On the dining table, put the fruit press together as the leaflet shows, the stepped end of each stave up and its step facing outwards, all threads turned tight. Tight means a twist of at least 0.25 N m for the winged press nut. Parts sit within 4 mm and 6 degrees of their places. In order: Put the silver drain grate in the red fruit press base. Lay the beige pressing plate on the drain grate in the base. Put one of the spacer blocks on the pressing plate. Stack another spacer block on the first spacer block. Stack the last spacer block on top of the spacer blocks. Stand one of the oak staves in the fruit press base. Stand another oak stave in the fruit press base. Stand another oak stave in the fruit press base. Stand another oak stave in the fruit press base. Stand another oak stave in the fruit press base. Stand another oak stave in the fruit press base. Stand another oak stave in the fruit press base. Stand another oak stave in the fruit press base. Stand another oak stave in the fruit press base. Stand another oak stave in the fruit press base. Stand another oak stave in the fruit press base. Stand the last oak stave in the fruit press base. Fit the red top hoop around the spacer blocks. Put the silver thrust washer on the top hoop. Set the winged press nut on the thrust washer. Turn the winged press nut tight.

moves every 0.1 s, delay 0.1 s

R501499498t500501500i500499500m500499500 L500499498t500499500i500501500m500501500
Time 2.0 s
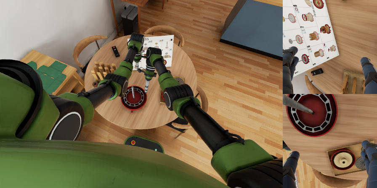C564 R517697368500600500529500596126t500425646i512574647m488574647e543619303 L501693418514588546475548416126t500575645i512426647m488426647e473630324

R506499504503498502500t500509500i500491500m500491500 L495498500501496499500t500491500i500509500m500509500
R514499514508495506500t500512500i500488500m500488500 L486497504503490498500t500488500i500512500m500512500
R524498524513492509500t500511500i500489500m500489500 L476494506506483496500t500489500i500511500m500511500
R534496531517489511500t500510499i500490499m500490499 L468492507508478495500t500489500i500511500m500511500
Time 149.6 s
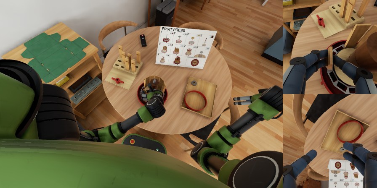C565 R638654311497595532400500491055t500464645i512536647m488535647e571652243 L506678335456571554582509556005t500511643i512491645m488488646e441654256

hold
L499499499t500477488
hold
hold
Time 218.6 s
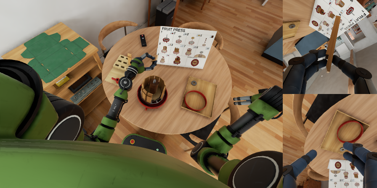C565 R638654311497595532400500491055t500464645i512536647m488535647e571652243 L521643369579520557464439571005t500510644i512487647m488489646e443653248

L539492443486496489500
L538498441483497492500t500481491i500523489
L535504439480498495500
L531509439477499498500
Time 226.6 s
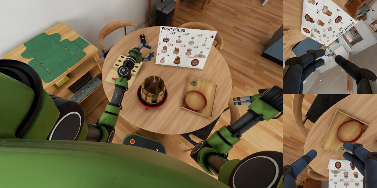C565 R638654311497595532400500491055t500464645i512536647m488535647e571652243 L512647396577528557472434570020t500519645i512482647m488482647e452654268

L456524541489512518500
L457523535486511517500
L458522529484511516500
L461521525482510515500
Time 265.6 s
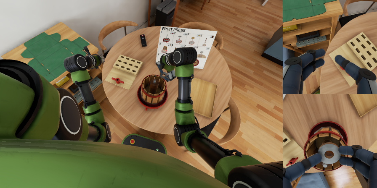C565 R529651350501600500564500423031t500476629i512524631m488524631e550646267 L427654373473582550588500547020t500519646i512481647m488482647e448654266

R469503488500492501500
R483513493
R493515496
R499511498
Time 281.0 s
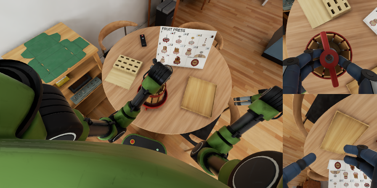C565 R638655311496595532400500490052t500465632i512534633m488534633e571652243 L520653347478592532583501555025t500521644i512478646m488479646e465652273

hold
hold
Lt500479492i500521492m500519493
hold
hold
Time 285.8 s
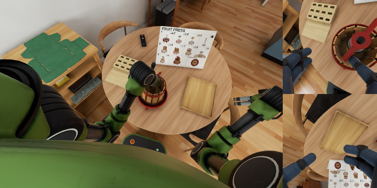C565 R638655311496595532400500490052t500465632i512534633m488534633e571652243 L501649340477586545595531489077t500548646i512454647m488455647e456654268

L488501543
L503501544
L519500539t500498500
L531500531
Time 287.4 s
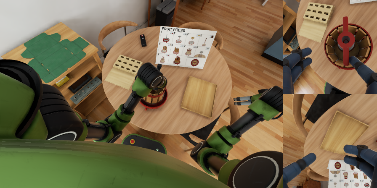C565 R638655311496595532400499490052t500465632i512534633m488534633e571652243 L508650337477586546594531489078t500550645i512454647m488455647e457653268

L464500527t500498500
L474501537t500497500
L490500544
L504500545t500497500
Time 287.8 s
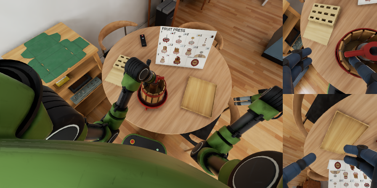C565 R638655311496595532400500490052t500465632i512534633m488534633e571652243 L498650347477586545594531489077t500548645i512454647m488455647e457653271

L520500539
L532500530t500498500
L541500515
L545500501
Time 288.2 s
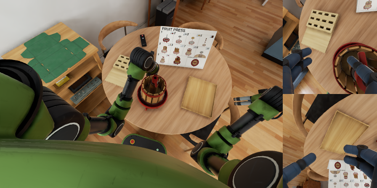C565 R638655311496595532400500490052t500465632i512534633m488534633e571652243 L507650359477586545594531489073t500545645i512454647m488455647e464651281

L542500484t500502500
L535500471t500503500
L522501460t500504500
L508501455
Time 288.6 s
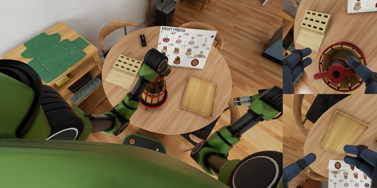C565 R638655311496595532400500490052t500465632i512534633m488534633e571652243 L520650351477586545594531489074t500545645i512454647m488455647e469650279

L491501455t500503500
L477500460
L464500471t500502500
L457500483t500501500
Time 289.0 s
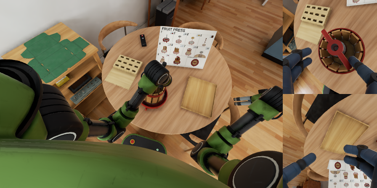C565 R638655311496595532400499490052t500465632i512534633m488534633e571652243 L515650338477586546594531489077t500549645i512454647m488455647e461653271

L454500499
L457500511t500498500
L470500513
L484500508t500497500
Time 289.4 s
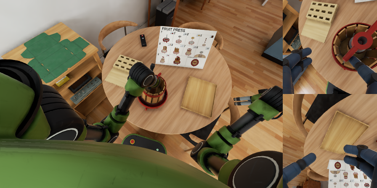C565 R638655311496595532400500490052t500465632i512534633m488534633e571652243 L501651340477586545595531489078t500549645i512454647m488455647e455654267

Lt500497500
Lt500497500
hold
hold
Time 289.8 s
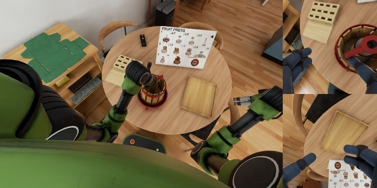C565 R638655311496595532400500490052t500465632i512534633m488534633e571652243 L500651340477586545594531489076t500548645i512454647m488455647e455654266

L494499515t500498500
L491500530
L496500543
L506500544
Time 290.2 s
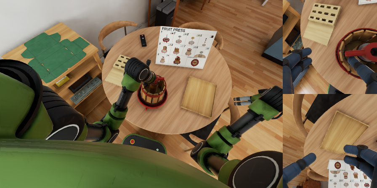C565 R638655311496595532400500490052t500465632i512534633m488534633e571652244 L498651348477586545594531489075t500547645i512454647m488455647e457653271

L521500538
L533500529
L542500514
L545500499t500501501
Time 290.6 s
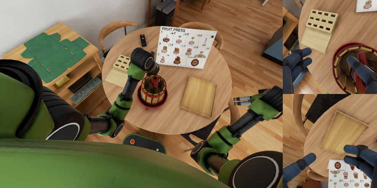C565 R638655311496595532400500490052t500465632i512534633m488534633e571652243 L508651359476586545594531489073t500545645i512454647m488455647e464651280

L541500482t500502501
L534500470
L520501460t500504500
L507501454
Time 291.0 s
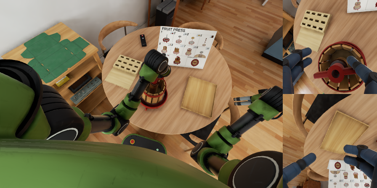C565 R638655311496595532400500490052t500465632i512534633m488534633e571652243 L519651353476586545594531489074t500545646i512454647m488455647e468650280

L489501455
L476500460t500502500
L463500472t500501499
L456500484
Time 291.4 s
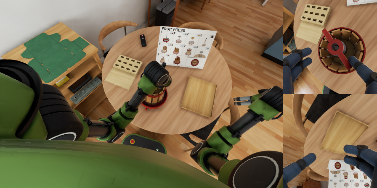C565 R638655311496595532400499490052t500465632i512534633m488534633e571652243 L514651338477586546594531489077t500549646i512454647m488455647e461653270

L454500501
L457500515
L466501529t500498500
L477501539t500497500
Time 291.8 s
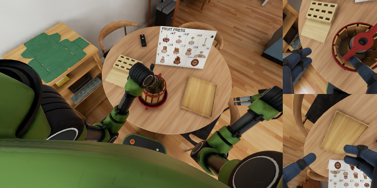C565 R638655311496595532400500490052t500465632i512534633m488534633e571652243 L502651340477586545595531489078t500550645i512454647m488455647e455654266

L493500544
L507500544t500497501
L523500537t500497501
L534500527
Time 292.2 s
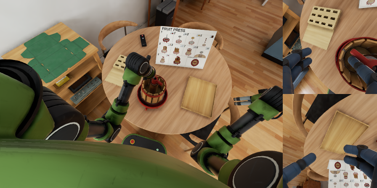C565 R638655311496595532400500490052t500465632i512534633m488534633e571652243 L501652355477586545594531489075t500546646i512454647m488455647e460652276

L542499512
L545500498t500501500
L541500481t500502500
L533501470t500503500
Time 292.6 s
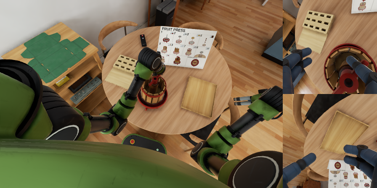C565 R638655311496595532400500490052t500465632i512534633m488534633e571652243 L515652357476586545594531489072t500544646i512454647m488455647e467650281

L519501463t500504500
L507500462
L497500467t500504499
L491500473
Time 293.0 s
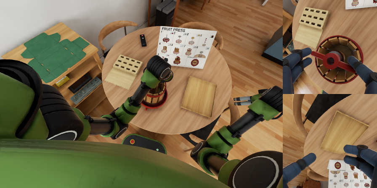C565 R638655311496595532400500490052t500465632i512534633m488534633e571652243 L520652345477586545594531489076t500547646i512454647m488455647e466651275

L489500481
L490500487
L493500492
Lt500499500
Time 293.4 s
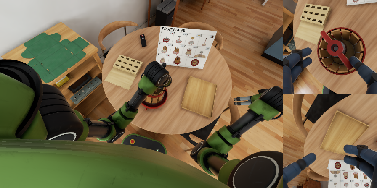C565 R638655311496595532400500490052t500465632i512534633m488534633e571652243 L517652340477586545594531490078t500550645i512454647m488455647e463652272

Lt500498501
Lt500497501
hold
Lt500496500
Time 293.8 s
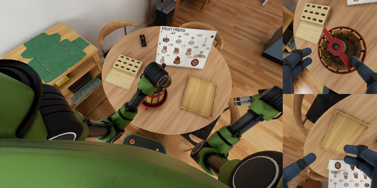C565 R638655311496595532400500490052t500465632i512534633m488534633e571652243 L517652340477586545595531490078t500550646i512454647m488455647e462653271

Lt500496500
L498500498t500495500
L497500497
L495500495t500495500
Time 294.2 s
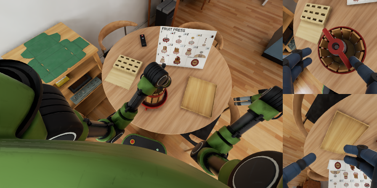C565 R638655311496595532400499490052t500465632i512534633m488534633e571652243 L517652340477586545595531490077t500549646i512454647m488455647e462653271

L494500494
L493500494t500495500
L493500495
L493500495t500494500
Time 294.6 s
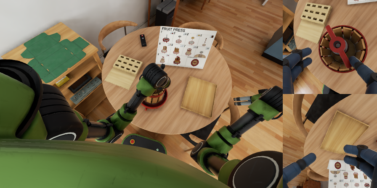C565 R638655311496595532400499490052t500465632i512534633m488534633e571652243 L516652338477586546595531490077t500549645i512454647m488455647e461653270

hold
Lt500493500
hold
Lt500492500
hold
Lt500491500
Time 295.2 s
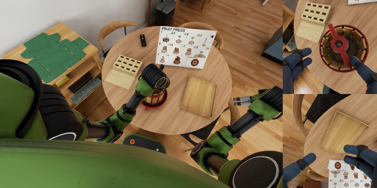C564 R637650318496595532400499490052t500465632i512534633m488534633e570647250 L515647345477586546595531490078t500549645i512454647m488455647e460648277

hold
Lt500490500
L496501497
L496500497t500489500
hold
L496499497
L497497498t500489499
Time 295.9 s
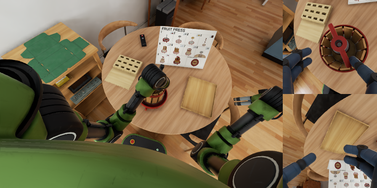C564 R637650318496595532400499490052t500465632i512534633m488534633e570647250 L515647345477586546595531490077t500549646i512454647m488455647e460648277

L502492502
L507485507500499500500t500488499
L509474514501496500500
L505468522500492499500
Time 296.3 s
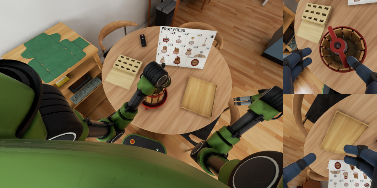C565 R637654311496595532400500490052t500465632i512534633m488534633e571652243 L517648340476586545595531492068t500540645i512454647m488455647e465652273

L489471531500488500500t500503501
L470478537500484500500t500508501
L452487539500481500500t500509501
L442494537500480500500
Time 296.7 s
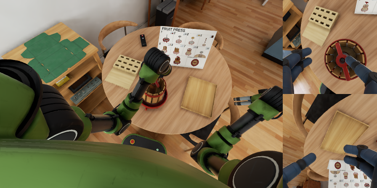C565 R638655311496595532400499490052t500465632i512534633m488534633e571652243 L510641352469586541595531507073t500544646i512454647m488455647e470649283

L437500534500480500500
L436504532501480500500
L436506532501480500500
L437508531501480501500
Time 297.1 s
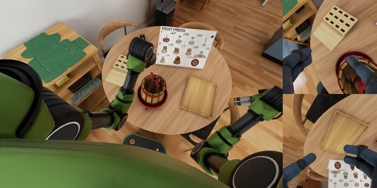C565 R638655311496595532400500490052t500465632i512534633m488534633e571652243 L490641363461586532591530529076t500547646i512454647m488455647e465649287

L440508528500481501500
L445508526501482501500
L452506522501485500500
L460504518501487500500
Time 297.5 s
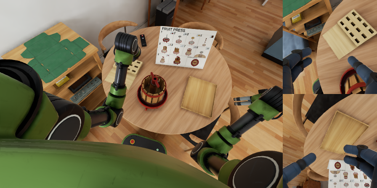C565 R638655311496595532400500490052t500465632i512534633m488534633e571652243 L471644372455586523582531548076t500547646i512454647m488455647e460649290

L474502512
hold
L496500501500499501500
hold
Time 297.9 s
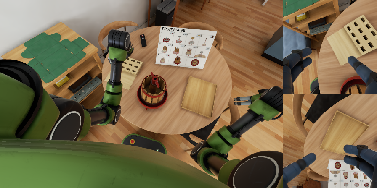C565 R638655311496595532400500490052t500465632i512534633m488534633e571652243 L464645375453586520579530553076t500547646i512454647m488455647e459648292

hold
hold
hold
hold
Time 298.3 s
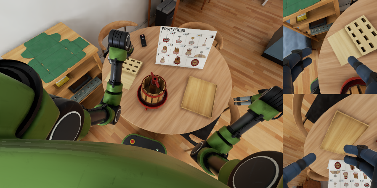C565 R638655311496595532400500490052t500465632i512534633m488534633e571652243 L464645375453586520579531553076t500547646i512454647m488455647e459648292

L500500499
hold
hold
hold
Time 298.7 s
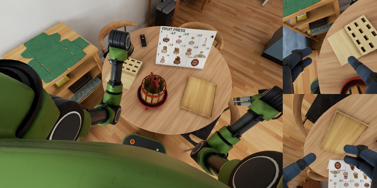C565 R638655311496595532400500490052t500465632i512534633m488534633e571652243 L464645375453586520579531553076t500547646i512454647m488455647e459648292

hold
